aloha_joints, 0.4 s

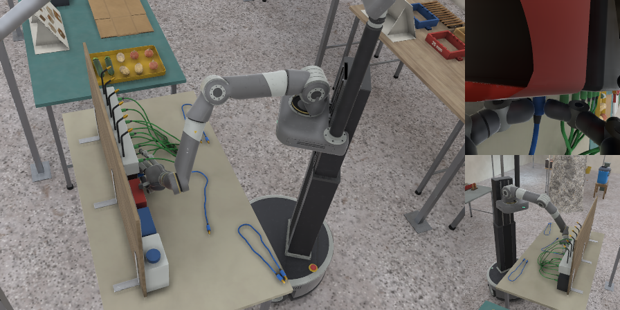R joints -18 85 29 78 87 -87 6, 709 233 864, 72 -44 -53, 32 -47 82, 9, tips 0 -21 157, 30 95 176, 0 11 162, -30 95 176. Torso joints 943. Base. Camera 232 1498 2454, 5 -68 -73, -98 -17 9
[-0.311, 1.482, 0.505, 1.365, 1.518, -1.514, 0.104, 0.06, 0.000, -0.021, 0.157, 0.030, 0.095, 0.176, 0.000, 0.011, 0.162, -0.030, 0.095, 0.176, 0.943, 0.000, 0.000, 0.000]

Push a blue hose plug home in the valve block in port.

[-0.295, 1.461, 0.438, 1.489, 1.297, -1.478, 0.280, 0.14, 0.000, -0.024, 0.158, 0.030, 0.116, 0.164, 0.000, 0.020, 0.161, -0.030, 0.115, 0.164, 0.943, 0.000, 0.000, 0.000]
